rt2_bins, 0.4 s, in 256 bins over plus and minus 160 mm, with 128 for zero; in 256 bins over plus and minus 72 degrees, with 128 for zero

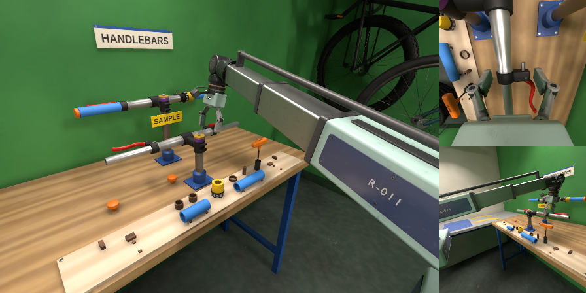R 822 -213 952, 2 22 -98, 100 -2 1, 79. Base. Camera 212 314 1242, 65 -63 -42, -68 -73 3

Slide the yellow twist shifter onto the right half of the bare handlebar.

0 81 153 159 100 129 128 111 128 128 128
